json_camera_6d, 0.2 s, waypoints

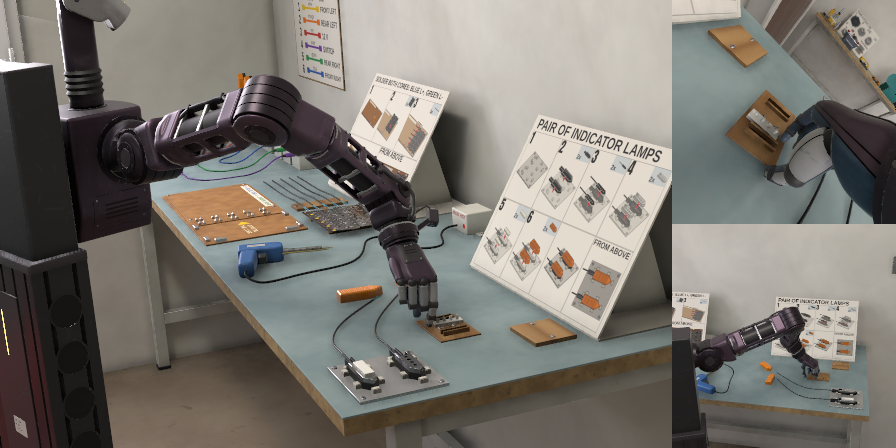R 138 144 1701, 7 96 26, 33 22 -92, 21, tips 13 16 105, 13 63 105, 5 36 62, -8 34 55, -18 33 50. Base. Camera 615, -7 -96 -26
{"arm": {"position": [0.138, 0.144, 1.701], "rotation": [0.940, -0.149, 0.307, 0.335, 0.225, -0.915], "gripper": 0.021, "thumb": [0.013, 0.016, 0.105], "index": [0.013, 0.063, 0.105], "middle": [0.005, 0.036, 0.062], "ring": [-0.008, 0.034, 0.055], "little": [-0.018, 0.033, 0.050]}, "base": [0.000, 0.000, 0.000]}

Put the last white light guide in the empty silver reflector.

{"arm": {"position": [0.143, 0.144, 1.703], "rotation": [0.940, -0.149, 0.307, 0.335, 0.225, -0.915], "gripper": 0.022, "thumb": [0.013, 0.015, 0.104], "index": [0.012, 0.063, 0.105], "middle": [0.005, 0.036, 0.062], "ring": [-0.008, 0.034, 0.055], "little": [-0.018, 0.033, 0.051]}, "base": [0.000, 0.000, 0.000]}
